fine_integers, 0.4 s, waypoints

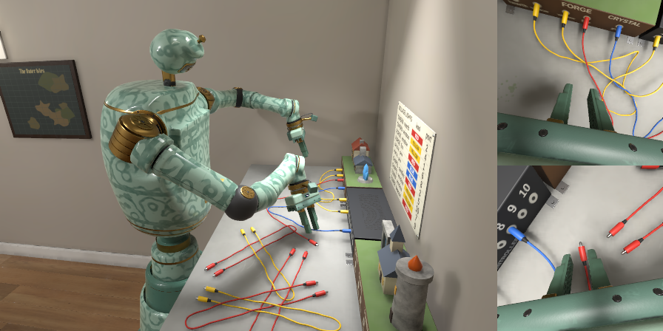R 507 -28 58, 32 -29 -90, -67 -74 0, 24. L 467 408 162, 33 0 -94, -1 -100 0, 24. Base. Camera 516 -972 641, -20 91 -36, 98 20 -5
50679,-2760,5805,27278,-10426,6140,2368,46708,40768,16161,30957,-219,5295,2399,0,0,0

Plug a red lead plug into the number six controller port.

50799,-3151,1277,27213,-10538,6123,2367,46710,40771,16156,30969,-241,5269,2399,4,4,3
